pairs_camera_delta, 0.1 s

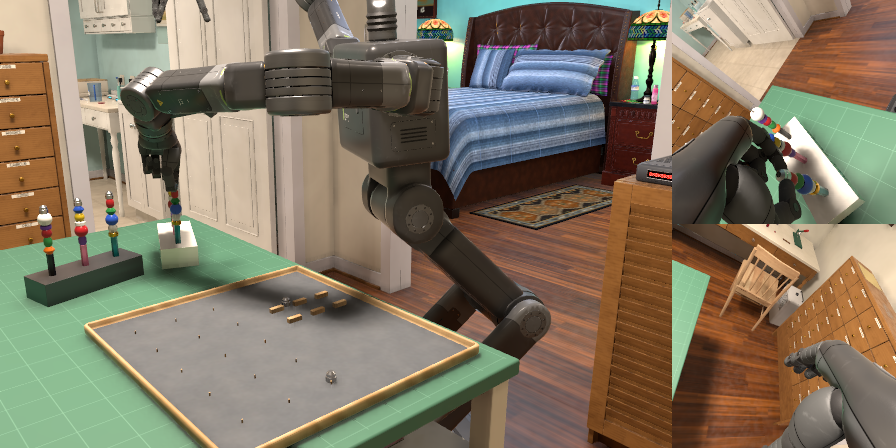R -383 -516 1599, 1 96 28, -97 8 -24, 96, tips 15 -12 123, 21 106 124, 4 106 125, -13 107 122, -28 104 102. L -315 -60 1233, 1 96 27, 15 27 -95, 2, tips 19 -35 106, 19 -57 108, 7 -45 63, -10 -43 56, -22 -41 51. Base. Camera 423, -1 -96 -28

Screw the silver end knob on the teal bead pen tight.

R: rotation rx=+0.0 ry=+0.0 rz=-0.1 | L: position x=+1 y=+0 z=+2 rotation rx=+0.3 ry=+23.8 rz=+6.8 grip=-2 thumb thumb_x=+0 thumb_y=-8 thumb_z=-3 index index_x=+2 index_y=+8 index_z=-4 middle middle_x=+0 middle_y=+0 middle_z=+0 ring ring_x=+0 ring_y=+0 ring_z=+0 little little_x=+1 little_y=+0 little_z=+1 | base forward=+0 left=+0 turn_left=+0.0
